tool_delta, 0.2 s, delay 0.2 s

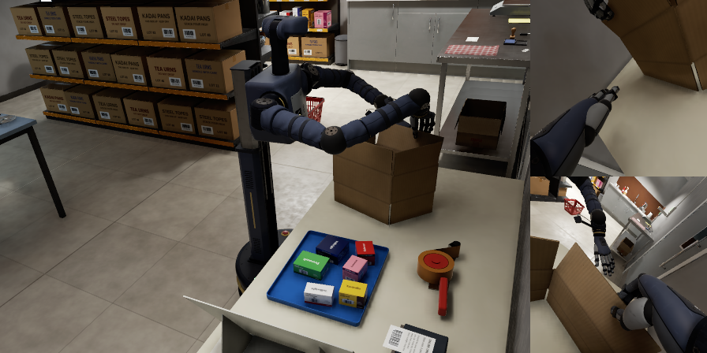R 502 733 1514, 4 100 7, 46 -8 89, 0, tips 18 43 122, 21 57 125, 4 52 124, -12 48 120, -27 54 108. L 527 914 1780, 12 97 -21, -49 24 84, 29, tips 56 -104 74, 27 -143 97, 4 -153 102, -18 -145 97, -40 -122 85. Base. Camera 1786, -4 49 87, 100 9 0

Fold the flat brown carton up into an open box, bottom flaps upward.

R514507503499502478500t495524488i499475487m500493496r501496498l500500500 L500500500500500500499t499500500i500500499m499500500r501500500l500500500 B500500500
